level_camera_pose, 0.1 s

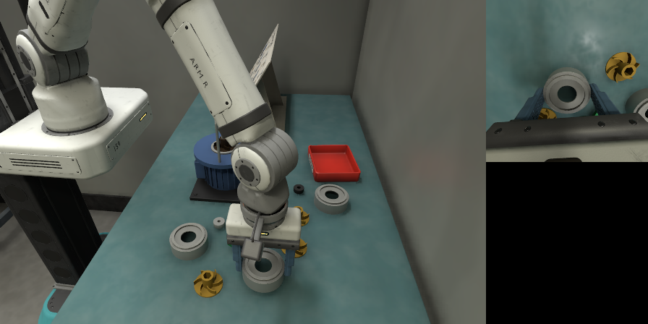R 21 457 340, 0 100 0, -99 0 13, 73. Base. Camera 491, -2 57 82, 100 3 0
R505614335500600500401500513073 B500500500

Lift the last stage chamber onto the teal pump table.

R505617335500600500401500513063
